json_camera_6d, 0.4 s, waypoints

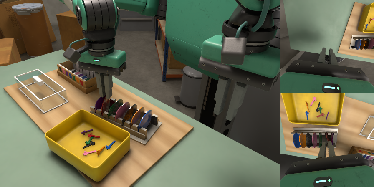R -94 -3 570, 0 83 56, -94 -20 29, 8. L 154 29 375, 1 83 55, -73 -38 57, 12. Camera 1267, 0 -83 -56
{"right": {"position": [-0.094, -0.003, 0.570], "rotation": [-0.350, 0.522, -0.778, -0.937, -0.195, 0.291], "gripper": 0.008}, "left": {"position": [0.154, 0.029, 0.375], "rotation": [-0.683, 0.408, -0.605, -0.730, -0.375, 0.571], "gripper": 0.012}}

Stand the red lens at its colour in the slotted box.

{"right": {"position": [-0.102, 0.007, 0.561], "rotation": [-0.197, 0.546, -0.814, -0.980, -0.112, 0.162], "gripper": 0.009}, "left": {"position": [0.154, 0.029, 0.374], "rotation": [-0.683, 0.407, -0.606, -0.730, -0.376, 0.571], "gripper": 0.012}}
